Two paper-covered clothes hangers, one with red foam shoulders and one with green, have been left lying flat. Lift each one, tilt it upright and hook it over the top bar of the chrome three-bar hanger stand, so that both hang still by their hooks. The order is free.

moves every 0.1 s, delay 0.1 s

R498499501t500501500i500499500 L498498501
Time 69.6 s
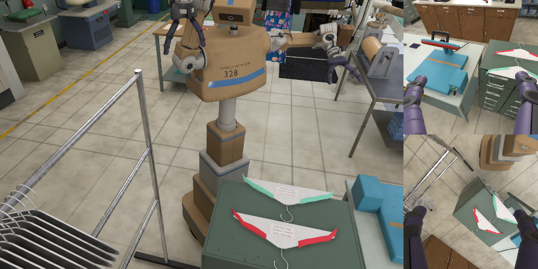C537 R485586490500600500586500551126t500426646i500574647e498556545 L664643541512546412401502488126t500575646i500426647e668632650

R495501494501500504500t500512500i500488500
R491505484504499509500
R488508472507498515500t500510499i500489499
R485511464508498521500t500507499i500490499
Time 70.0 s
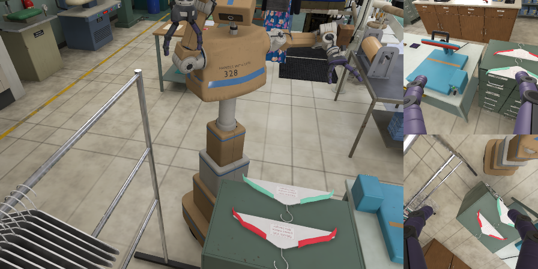C537 R482587486491599504585506552109t500437646i500562647e500557541 L664643541512546412401502488126t500575646i500426647e668632650

R484513462509497524500t500506500i500489500
R485513465509497524500t500506500i500488500
R486512468509497524500t500506500i500488500
R488511471508497525500t500507500i500488500
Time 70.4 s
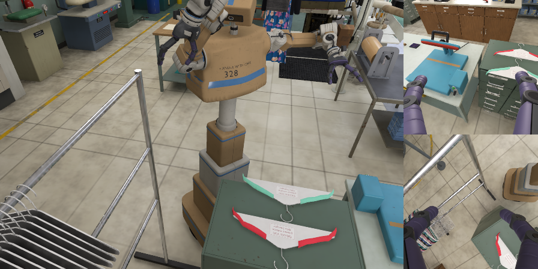C537 R476592470458589516578526558088t500444646i500550647e508567522 L664643540512546412401502488126t500575646i500426647e668632650

R491511473508497525500t500508500i500488500
R493511474509497525500t500508500i500488500
R495511476509497525500t500508500i500494500
R497512478508497525500t500508500i500495500
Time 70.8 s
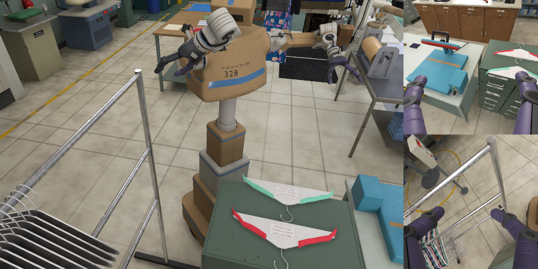C537 R473596458429566524562543565065t500454646i500536647e513583508 L664643541512546412401502488126t500575646i500426647e668631650

R499511481508497524500t500508500i500496500 L498499501
R500511483509497525500t500503500i500499500
R502511485509497525500t500509499i500485497
R504512487509497524500t500505500i500499500
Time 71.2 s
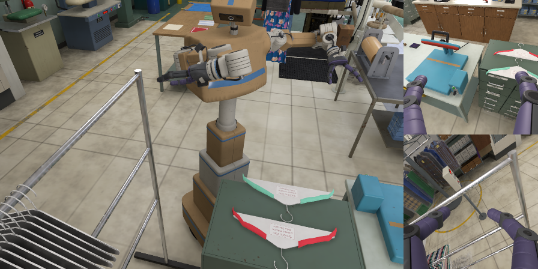C537 R473600450409532527541554574054t500462646i500532647e516599499 L664643541512546412401502488126t500575646i500426647e668631650

R506512488509497524500t500505500
R507512489509497525500
R508511490509496524500
R511512491509496525500t500501500i500501500
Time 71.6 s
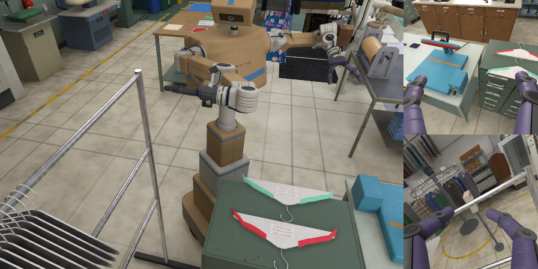C537 R477604443403495525518554582046t500468646i500531647e518615495 L664643541512546412401502488126t500575646i500426647e668631650

R513512493508497524500
R515513494509497525500
R516513495509497525500
R518513497509497525500
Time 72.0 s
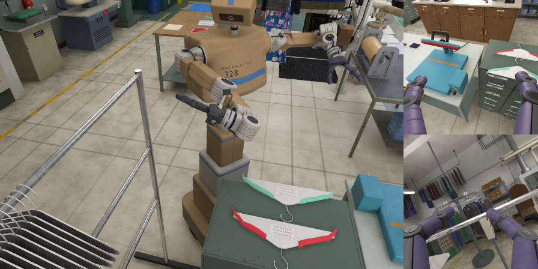C537 R484609439411458517495545589046t500468646i500531647e519632496 L664643541512546412401502488126t500575646i500426647e668631650

R520514498509496524500
R522514499509496524500
R525515500509496524500
R527516500510496524500
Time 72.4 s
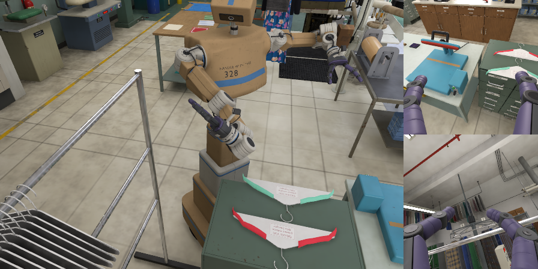C537 R495614437431427505477528593046t500468646i500531647e519650500 L664643541512546412401502488126t500575646i500426647e668631650

R531518502510495523500
R534519504511494523500
R537520507511494524500
R539521509512494523500
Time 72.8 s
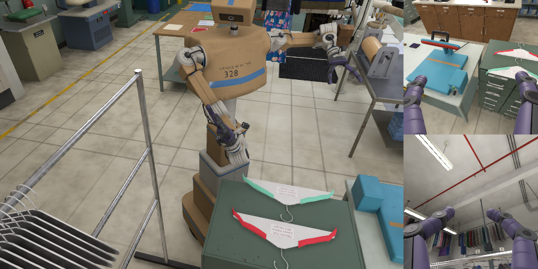C537 R510622438460409488464503593046t500468646i500531647e516667509 L664643541512546412401502488126t500575646i500426647e668631650

R541523511513493521500
R543523513513492520500
R544523515514492519500
R543523517515493518500e475523522
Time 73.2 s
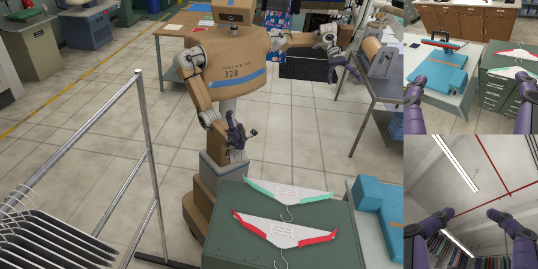C537 R530632442491406467458474587046t500468646i500531647e508682520 L664643541512546412401502488126t500575646i500426647e668631650

R542523519516492517500
R542523521517491517500
R542522522517491517500
R541521524517492517500
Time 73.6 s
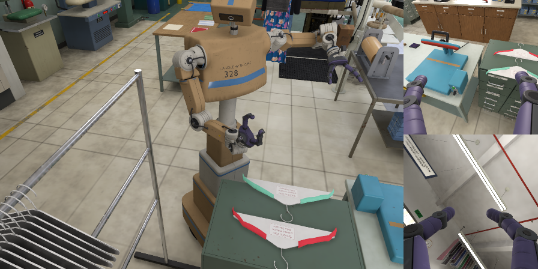C537 R550642449518418446459444572046t500468646i500531647e497691531 L664643541512546412401502488126t500575646i500426647e668631650

R540521525518492517500
R538520526519491517500
R536519527519491516500
R534519528519491516500
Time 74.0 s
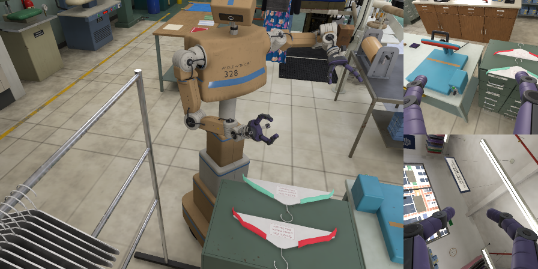C537 R568652460543442430468418548046t500468646i500531647e490696539 L664643541512546412401502488126t500575646i500426647e668632650

R532518528519491516500
R531517528519491516500
R529517528519491516500
R527517528519491516500
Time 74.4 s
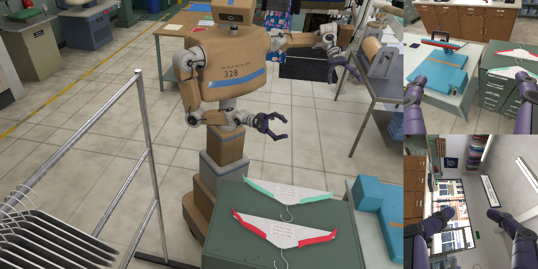C537 R582661471561474425485403521046t500468646i500531647e491697547 L664643541512546412401502488126t500575646i500426647e668632650

R523514525518491515500
R518511521515493512500e517496501
R511507514509495508500e510497495
hold
